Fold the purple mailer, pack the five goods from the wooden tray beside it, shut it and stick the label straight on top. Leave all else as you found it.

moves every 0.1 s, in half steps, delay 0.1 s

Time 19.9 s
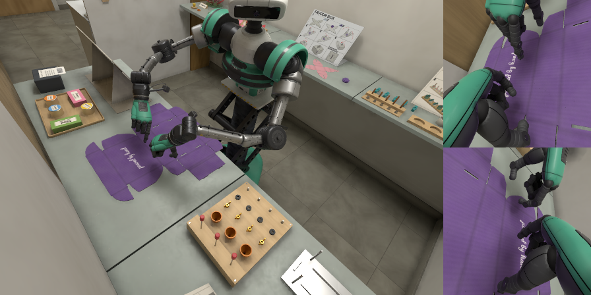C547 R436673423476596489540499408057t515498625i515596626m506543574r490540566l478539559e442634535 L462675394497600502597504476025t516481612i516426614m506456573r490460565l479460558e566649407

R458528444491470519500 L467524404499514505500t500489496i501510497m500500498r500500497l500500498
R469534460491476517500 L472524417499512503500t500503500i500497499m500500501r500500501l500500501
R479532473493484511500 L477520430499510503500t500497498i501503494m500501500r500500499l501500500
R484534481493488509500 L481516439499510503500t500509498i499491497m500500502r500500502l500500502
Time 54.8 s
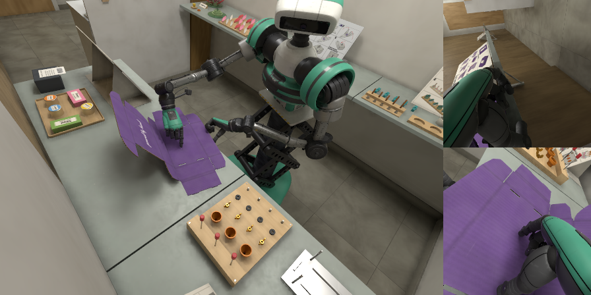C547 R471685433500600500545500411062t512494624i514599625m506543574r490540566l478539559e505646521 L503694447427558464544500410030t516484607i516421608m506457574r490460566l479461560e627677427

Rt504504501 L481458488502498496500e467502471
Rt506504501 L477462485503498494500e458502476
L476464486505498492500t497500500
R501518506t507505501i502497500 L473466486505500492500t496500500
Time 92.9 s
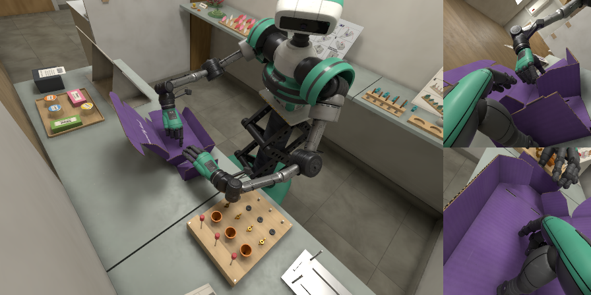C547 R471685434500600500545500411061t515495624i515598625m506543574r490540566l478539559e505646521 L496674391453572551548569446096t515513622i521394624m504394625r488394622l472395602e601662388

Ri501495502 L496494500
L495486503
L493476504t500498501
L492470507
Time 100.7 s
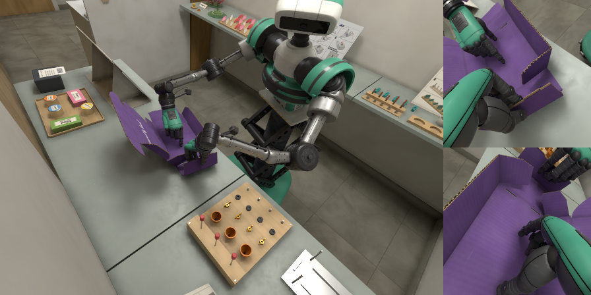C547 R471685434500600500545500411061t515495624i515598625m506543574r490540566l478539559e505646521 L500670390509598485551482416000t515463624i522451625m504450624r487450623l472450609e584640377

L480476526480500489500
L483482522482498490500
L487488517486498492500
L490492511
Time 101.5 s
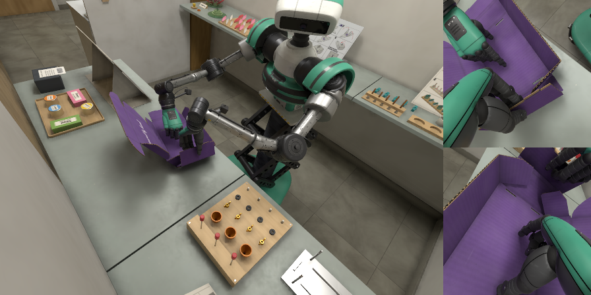C547 R471685434500600500545500411061t515495624i515598625m506543574r490540566l478539559e505646521 L496664396519593468548462420000t515462624i522451625m504450624r488450623l472450609e573635381

L498502497t503472488i497516493m500504498r501507496
L501506490505500501500t501490497i499505498m500501499r500502499
Ri501494501 L505510481510500506500t500501500i500499500m500499500r500499500l500499500
L509512476512500509500i500497501m500498500r500498500l500498500
L511510475514500508500t500501499i500497500m500498500r500498500l500497500
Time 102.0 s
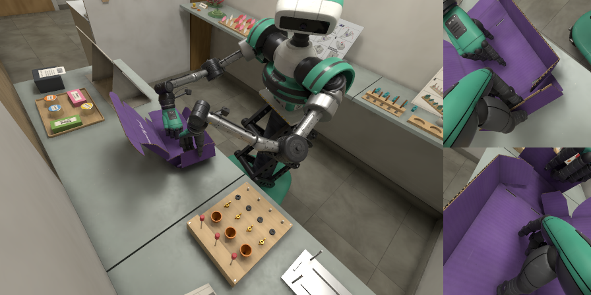C547 R471685434500600500545500411061t515495624i515598625m506543574r490540566l478539559e505646521 L497665394517594471548466419000t516465625i522451625m504449624r487450622l473450609e575636380

L508496479519500509500t500501499i500494501m500497500r500497500l500497500
R501528502500502500500t501513502 L506478483523500512500t500504500i500492500m500494501r500493500l500494500
R502528503494502510500 L504468484525500515500t499510500i500487498m500488501r501488500l500486500
R503526505489500520500 L506470483527500514500t500513500i500482499m500484501r500485499l500485501
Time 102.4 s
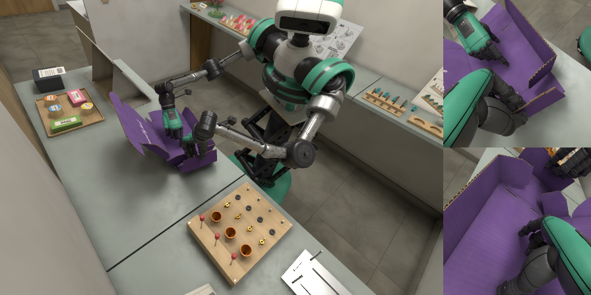C547 R471685433499600499545500411062t515494624i516598625m506543574r490540566l478539559e505646521 L499663390509598483550481416006t515467624i522447627m504446624r487446622l473446609e581638377

R506528506486500524500i500495501 L506470483530500515500t500516500i499481500m500483501r500484499l499482501
R504528507485500525500i500495501 L502470480530494512500t500516500i499480501m500481501r500483500l500483501
R503528505484500524500i500495501 L491474477533478504500t500517500i500482500m500483500r500480500l499479499
R501528506484500524500i500495501 L482482473533462492500t500518500i500482500m500482500r500483501l500481497
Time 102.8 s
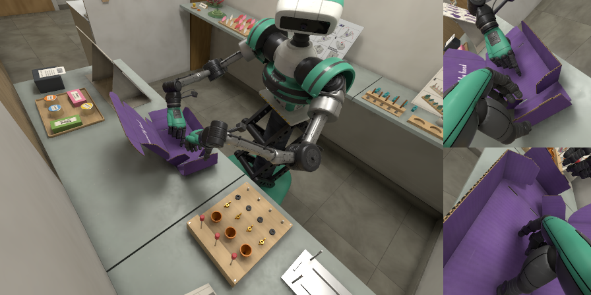C547 R472685434482598491545499411062t515494624i515598625m506543574r490540566l478539559e507650530 L500656388498600504552504415045t515485624i521424626m504425625r488426622l472424610e586640375

R500528504484500524500 L476488470531454486500t500518500i500483500m500482500r500483500l501484495
R500528504484500524500i500496501 L474490471530450484500t500516499i500484499m500482500r500485499l501489495
R500528504481498523500 L474490471532450483500t500509499r500488499l500491496
R499526505481498523500i501497501 L476492470531450482500t500503499r500492500
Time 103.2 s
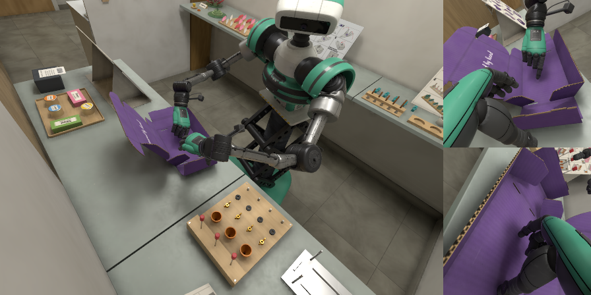C547 R472685434464591481544499410061t514495624i515597626m506543574r490540566l478539559e511654538 L497652383500596527576517438092t515507624i521400626m504401626r488403622l472402606e587640375

R498526504481498523500 L477492472529452483500m500499500r500496500
R499524503484498524500t506511502i501498501 L477492472528452484500
R501524502484498524500 L478492474530450484500e516502495
R503522501483498522500t509509501i501498500 L479492473530450484500
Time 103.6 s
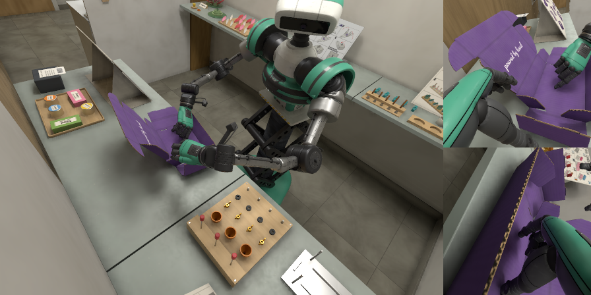C547 R472686434446579470545497411057t510498625i514597626m506543574r490540566l478539559e517659546 L492649378497587550596516477096t515510623i521396625m504396625r488395622l472397603e588641375

R503520501489498513500t510508502 L479492473530450484500
Rt511507502 L479494473529452483500
R500516500t511507502i501499500 L480492474529452483500
Ri502499500 L480490474530450484500
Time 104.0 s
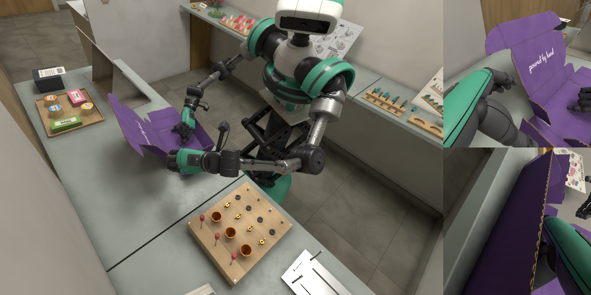C547 R472686434439571465546496411057t509498625i514597625m506543574r490540566l478539559e519660549 L488647373486575565599506515096t515510623i521396625m504396625r488395622l472397603e591642374

Rt512506501i502500500 L479492475530450484500
L474496476533454485500
Rt512505501 L455506478541464490500
Rt512504501 L434518483549476497500
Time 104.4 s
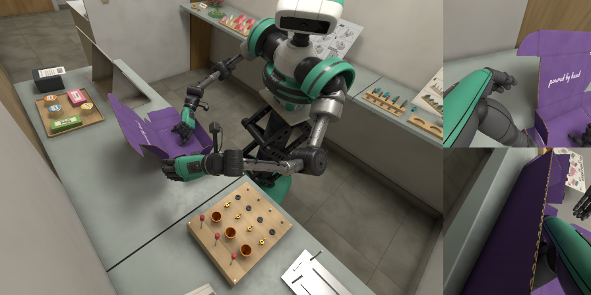C547 R472686434439571466546497411057t510498624i515597625m506543574r490540566l478539559e519660549 L484644369471563572589490544096t515510623i521396625m504396625r488395622l472397603e592643374

Rt513504501i502500501 L424522505545486501500
Rt513504501 L428518531534492503500
L439510559521496504500
Rt513504501i501501500 L451504578
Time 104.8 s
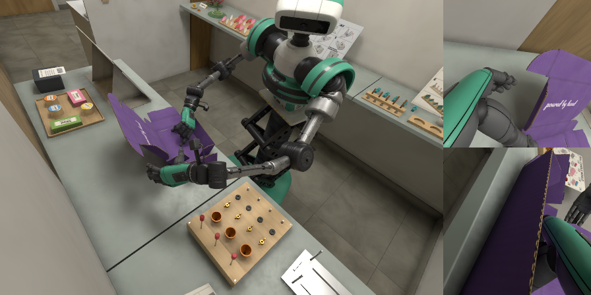C547 R472686434439571465546496411058t510498624i515597626m506543574r490540566l478539559e519660549 L470647370462538584584475549096t515510623i521396625m504396625r488395622l472397603e581643380

L457500585504498502500
Rt514504502 L462500581
L475502552503498501500
Rt515503501i501501499 L488502519
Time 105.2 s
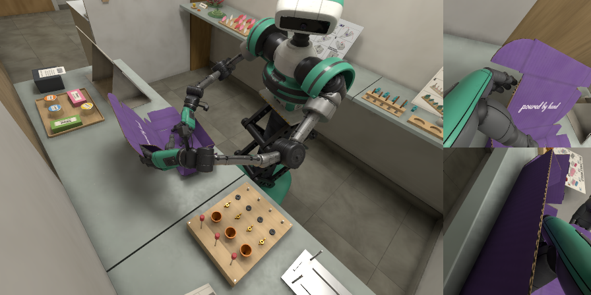C547 R472686434439571465546496411057t510498624i515597626m506543574r490540566l478539559e519660549 L460647386460534585583474549096t515510623i521396625m504396625r488395622l472397603e577646386

hold
Ri501502500
Rt516502501i501502500 L503502501
L523496512496498505500
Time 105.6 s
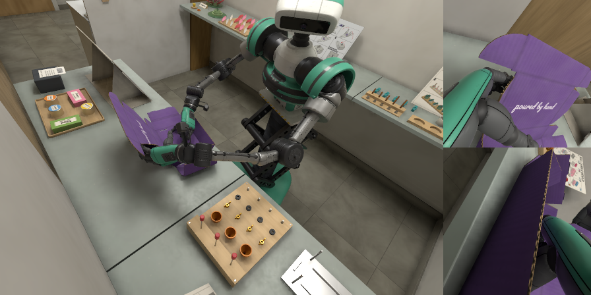C547 R472686434439571465546497411058t511498625i515598625m506543574r490540566l478539559e519660549 L459647389460533585583474549096t515510623i521396625m504396625r488395622l472397603e577647387

L547490525494498510500e562534487
Rt516501500 L561484533490498515500
Rt517501500 L565484539490500518500
Rt517500500 L563486540489502520500
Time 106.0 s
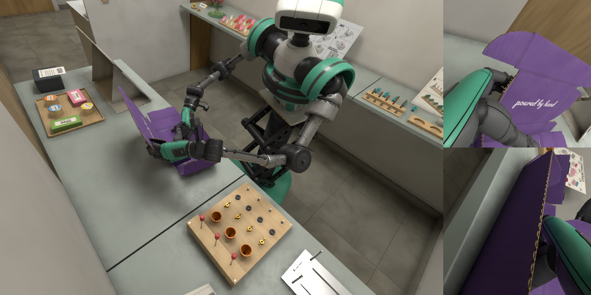C547 R472686434439571465546497411059t511497625i516599625m506543574r490540566l478539559e519660549 L468645393456534583584482552096t515510623i521396625m504396625r488395622l472397603e587653385

Ri499500500 L562492538489502520500
Rt518500500 L559500537489502520500
L558506535489502520500
Ri500499500 L553512534491500519500
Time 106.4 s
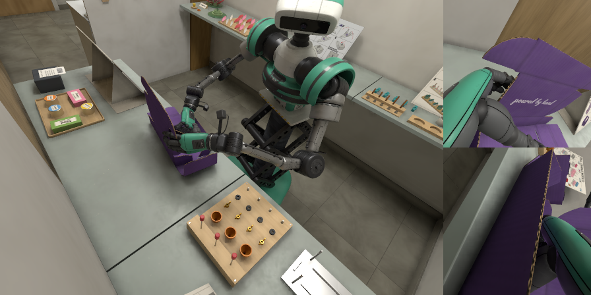C547 R472686434439571465547497412060t511497624i515599625m506543574r490540566l478539559e519660548 L481643401451535580585499552096t515510623i521396625m504396625r488395622l472397603e603660386

Rt519500500 L549516532491500517500
L542518528492502514500
Rt519501500 L538522524493502511500
L534526522494502510500
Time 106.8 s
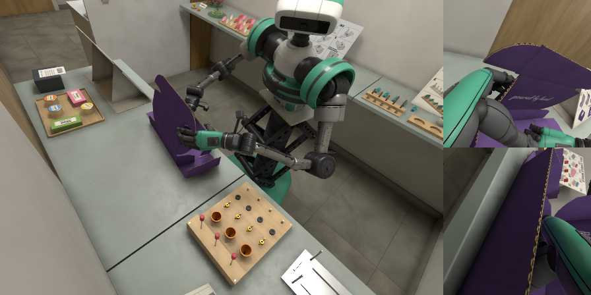C547 R472686434439571465547497412061t512495624i515598625m506543574r490540566l478539559e519659548 L492645408447534577584514552096t515510623i521395624m504395625r488394621l472397603e617664390

Rt519502500 L527528519496502509500i500502500
Rt520503501 L516520511i500501500r499503501
L505510504500500500500r499505501
Li500499500
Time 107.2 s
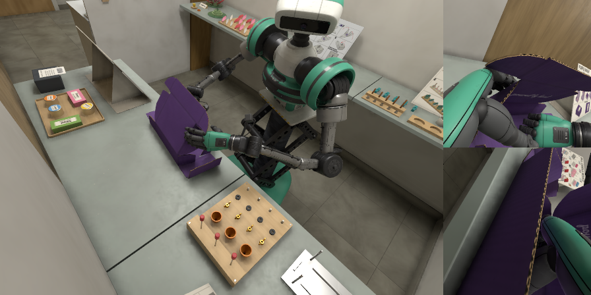C547 R472686434438571466547497412061t512495624i515598625m506543574r490540566l478539559e519659548 L498649412445533577583522551096t515510623i521397625m504395625r489392621l472397603e625665393

Rt520503500 Lm500502500r498506502
L494502497r498507502
Rt520503500 L478490490505498492500
Rt521503500 L461478481508496486500r498507502
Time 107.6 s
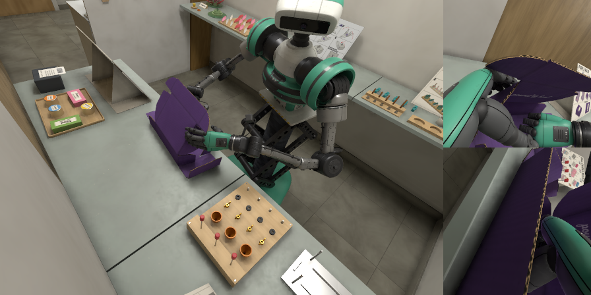C547 R472686434438571466547498412060t513496624i515598625m506543574r490540566l478539559e519659548 L497649412445533576583522551096t515510623i521396625m504396625r488393621l472397603e625665393

L448472470510496482500m500499500
L440474466511498480500
Rt521503500 L439480464511500480500
Rt522503500 L439488464510500482500r501498499
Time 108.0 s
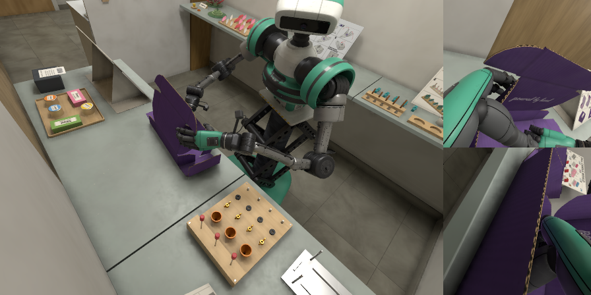C547 R472685434438571466547498412060t513495624i515598625m506543574r490540566l478539559e519659548 L488644406447534578584509553096t515510623i521396625m504396625r486399623l472397603e613663389

L442498465509500483500r501496499
R502520503496500493500 L442504465509498483500r501496499
L441510463509498483500
Rt522503499 L445516458510498485500
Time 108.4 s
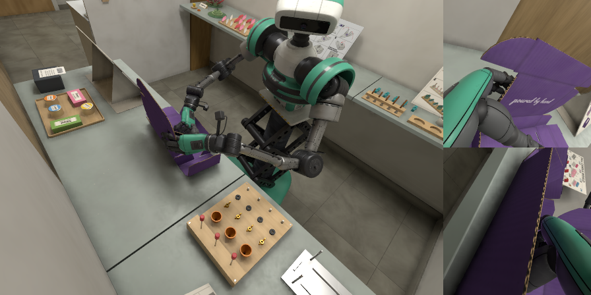C547 R472685434438571465547498412060t514495624i515598625m506543574r490540566l478539559e519659548 L477643399451534581584495553096t515510623i521396625m504395625r487396622l472397603e598659386

L486512429506500490500
Rt523502499 L534508401
L561504383
L563506394495502503500
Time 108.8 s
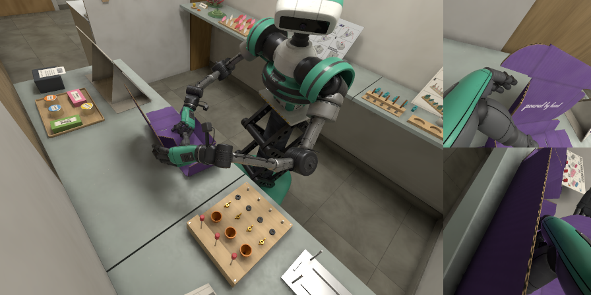C547 R472685434438571465547497412060t514496624i515598625m506543574r490540566l478539559e519659548 L474645385454534582584486553096t515510623i521396625m504395625r487395622l472397603e593654383

L549508437481512516500
Rt523503500 L535512484467522526500
Rt523504500 L526514513458526532500
Rt524504500 L525512518457526533500
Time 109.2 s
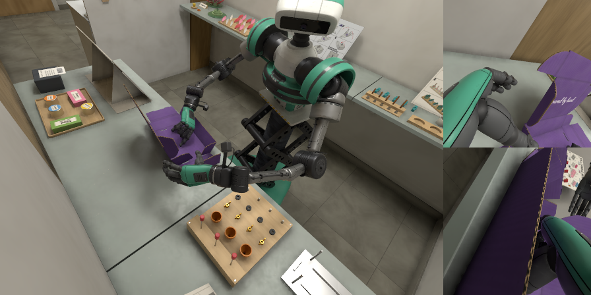C547 R472685434438571465547497412061t514495624i515598625m506543574r490540566l478539559e519659548 L485647371457540581588501547096t515510623i521396625m504395625r487395622l472397603e599653381

L525512518459526533500
L526514520459528533500
R502522503t524504499 L526514520459528533500
L526514520458528532500
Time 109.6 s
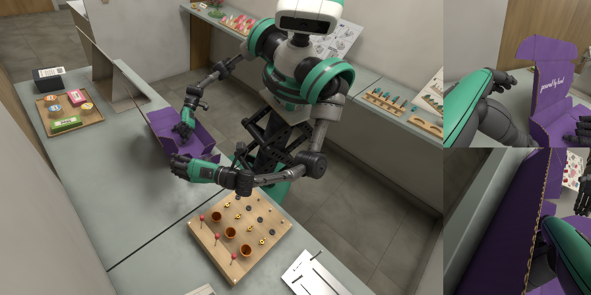C547 R472685434438571465547497412060t515495625i515598625m506543574r490540566l478539559e519659548 L491650374460554574591534524096t515510623i521396625m504395625r487395622l472397603e602657383

L526512520458526532500
L526514520458526532500
Rt523503499 L526514520459528533500
Rt524503499 L526516517458528532500
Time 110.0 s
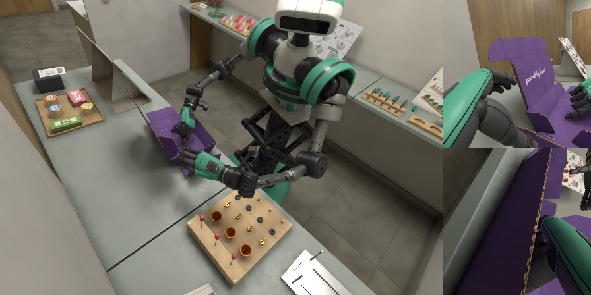C547 R472685434438571465547498412060t515496624i515598625m506543574r490540566l478539559e519659548 L498653379459567561580559489096t515510623i521396625m504395625r487395622l472397603e604660386

Rt523503499 L526514517458528532500
Rt523504499 L526518520460526531500
L513540527470520524500
L499566531481512518500
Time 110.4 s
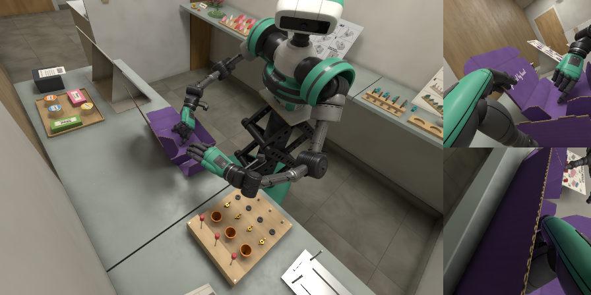C547 R472685434438571465547498412060t515495624i515598625m506543574r490540566l478539559e519659548 L503656382454573550562567459096t515510623i521396625m504395625r487395622l472397603e606661386

Rt522505500 L488582530492504510500
L481580527498498504500
Rt522506500 L487552517500496500500
L494520506
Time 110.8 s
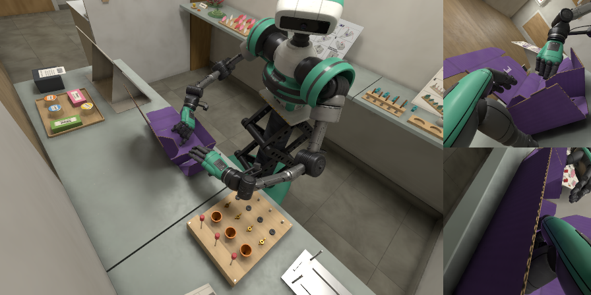C547 R472685434438571465547498412060t515495624i515598625m506543574r490540566l478539559e519659548 L502671388449573545554568451096t515510623i521396625m504395625r487395622l472397603e607665393

Rt521507500 L497502499
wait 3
Rt520507500
L498500501
Rt520508501
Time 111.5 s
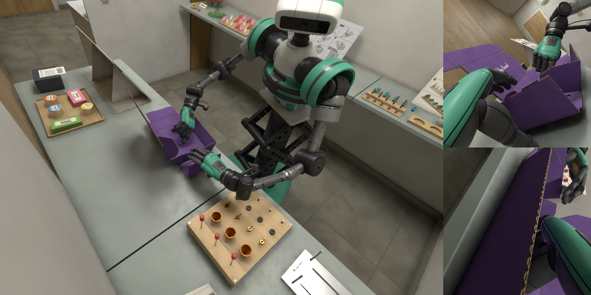C547 R472685434438571465547498412060t515496624i515598625m506543574r490540566l478539559e519659548 L501674389449573545555568451096t515510623i521396625m504395625r487395622l472397603e607666394

hold
L497500499
hold
R503520501t520508500 L496502509
R502516499 L493506527500498500500
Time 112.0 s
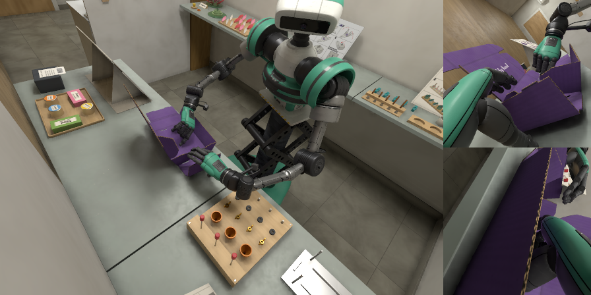C547 R472685434438571466547498412059t515497625i515598625m506543574r490540566l478539559e519659548 L501673389449573545555568451096t515510623i521396625m504395625r487395622l472397603e608666394

Rt519507500 L487506540501498502500
R503516501 L483502538504500502500
R503516501 L484492528505506504500
L488480519506508506500
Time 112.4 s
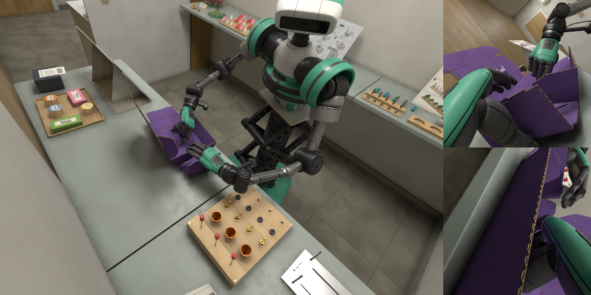C547 R471685434439571465547497412059t516497625i515598625m506543574r490540566l478539559e518659548 L499674396448572546554569452096t515511623i521396625m504395625r487395622l472397603e608668397

Rt517507500 L489470516506510506500
L488468519505510504500
L484468524504510502500t501498501
L484470528501512502500
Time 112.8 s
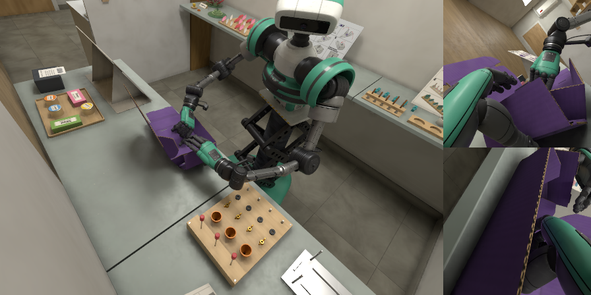C547 R471685434439571465547497412060t516496624i515598625m506543574r490540566l478539559e518659548 L497667400449569552548573451096t515512623i521396625m504395625r487395622l472397603e604668397

Rt516508501 L482476529500514500500
L481484530500514500500t500496501
Rt516509501 L481490527500514500500t500495501
L484496524500512500500
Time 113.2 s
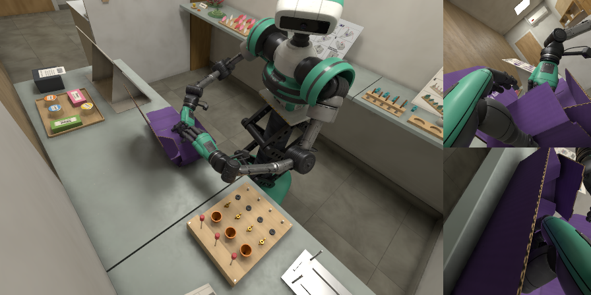C547 R471685434439571465547497412060t516496625i515598625m506543574r490540566l478539559e518659548 L494663407454568556543573447096t515512623i521396625m504395625r487395622l472397603e598666396

L489498516502508499500
Rt515509501 Lt500496501
Lt500496501
hold
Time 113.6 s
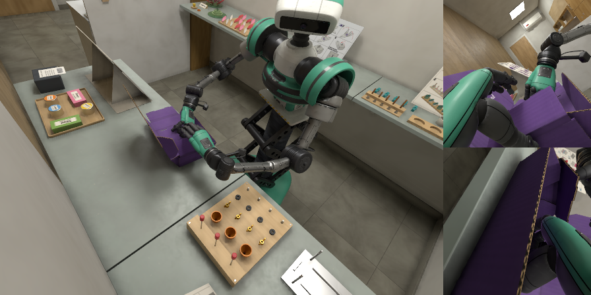C547 R471685434439571465547497412059t516497625i515598625m506543574r490540566l478539559e518659548 L492662409457568559541573445096t515511623i521396625m504395625r487395622l472397603e594665396

Lt501495501
hold
Rt514508501
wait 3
Rt514508501
hold
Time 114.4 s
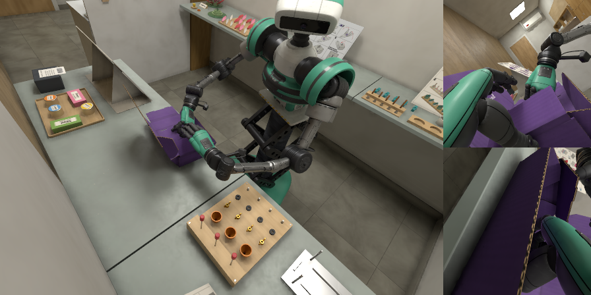C547 R472685434439571465546497411059t515497625i515598625m506543574r490540566l478539559e518659548 L492662409457568559541573445096t515510623i521396625m504395625r487395622l472397603e595665396

Rt513508501
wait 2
Rt513507501
hold
Lt500495502i500502501m500501500r500501500
Rt512507501 L498502501500502500500i500510501m500507500r500506500l501503502
L500504500500504500500t500496501i500514501m500512500r500512500l501507504
L500506500500504500500t500498501i500511500m500512500r500512500
Rt512506501 L499508498500504500500i500509499m500512500r500512500l500508504
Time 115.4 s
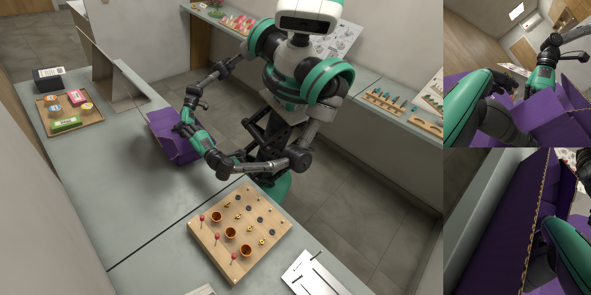C547 R472685434439571465546497411059t515496625i515598625m506543574r490540566l478539559e519659548 L493662409458568559540573444089t515509624i521406626m504402625r487402622l472400605e594665396

L499508498i500510499m500512500r500512500l500508503
L501506497499500503500i500511500m500512500r500512500l500509502
L501506497499498503500i500512500m500512500r500512500l500510501
L501506497499496503500t500497501i500500501m500501500r500505500l500510500
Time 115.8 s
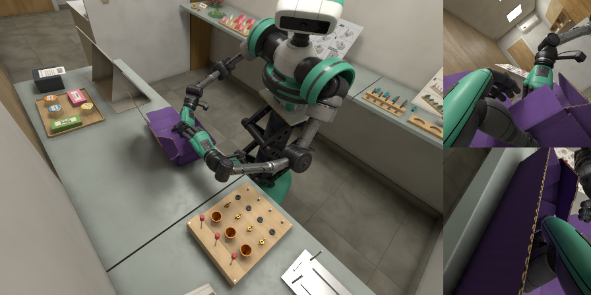C547 R472685434439571465546497411059t515496625i515598625m506543574r490540566l478539559e519659548 L493663409458568560538573443075t515509624i521419625m504418625r487418622l472411609e594665396

L501508497499496503500t500491502i500499500
L501508497499496503500i500498500
Rt512505500 L501508497497496502500t500490501i500504499m500501499r500502500l500503500
L499506498497496502500
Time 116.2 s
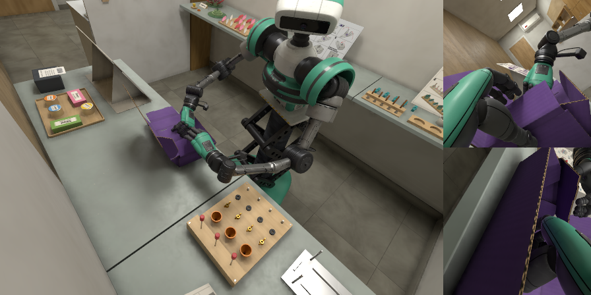C547 R472685434439571465546497411060t515496625i515598625m506543574r490540566l478539559e519659548 L494665408455568558538573444068t515503625i521422626m504419625r487423622l472421609e597666397

L499506498496494505500m500502500
Rt512506501 L501506497496494505500m500502500r500502500l500502500
L502506499496494505500t500496500i500501500
Rt512507501 L501506497497494502500t500496500m500502500r500502500l500502500
